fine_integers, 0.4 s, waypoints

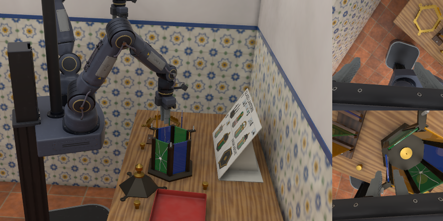R 415 -221 208, 0 0 -100, 15 -99 0, 23. L 342 349 471, 0 0 -100, 22 -98 0, 110. Camera -126 -1804 1040, 30 86 -43, 95 -31 4
41525,-22086,20801,-31324,-2364,-25,2262,34169,34921,47144,31214,3418,-51,11000

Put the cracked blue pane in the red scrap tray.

41536,-21991,16399,-31331,-2414,-43,2262,34165,34922,47142,31214,3415,-45,11000
